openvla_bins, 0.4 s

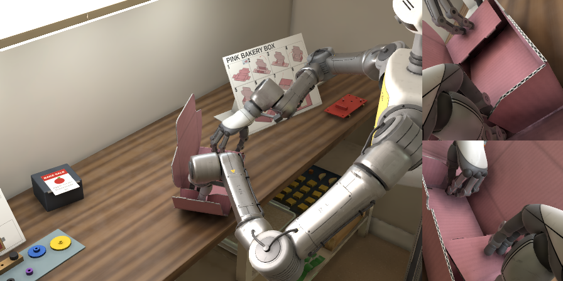R 58 39 1840, -18 84 52, -87 11 -48, 49, tips 13 17 135, 25 76 136, 7 89 136, -11 87 132. L -37 189 1704, -21 82 53, -8 52 -85, 0, tips 17 -40 134, 24 -52 135, 7 -53 133, -12 -54 131. Base. Camera 1063, 2 -86 -52

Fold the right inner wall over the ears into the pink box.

124 126 129 127 115 117 110 128 133 127 128 124 127 127 128 127 128 123 128 128 128 128 128 128 128 0 128 128 128 128 128 128 128 128 128 128 128 128 128 128 128
